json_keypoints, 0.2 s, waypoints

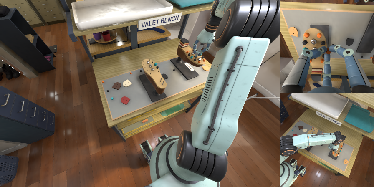R 417 -409 235, 0 -1 -100, 48 88 -1, 10, tips 0 -9 146, 12 7 147, -13 8 147. Base. Camera 37 183 661, 49 -22 -84, -41 -91 0
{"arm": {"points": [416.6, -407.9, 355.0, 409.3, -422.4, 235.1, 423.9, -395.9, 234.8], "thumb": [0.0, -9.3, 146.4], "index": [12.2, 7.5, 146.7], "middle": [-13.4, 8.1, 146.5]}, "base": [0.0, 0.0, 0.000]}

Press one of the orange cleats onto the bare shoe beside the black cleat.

{"arm": {"points": [416.5, -408.9, 354.6, 411.6, -418.9, 234.7, 421.3, -401.4, 234.5], "thumb": [0.0, -1.4, 142.3], "index": [0.3, 2.1, 140.6], "middle": [-1.6, 2.7, 140.5]}, "base": [1.6, 12.9, -0.010]}
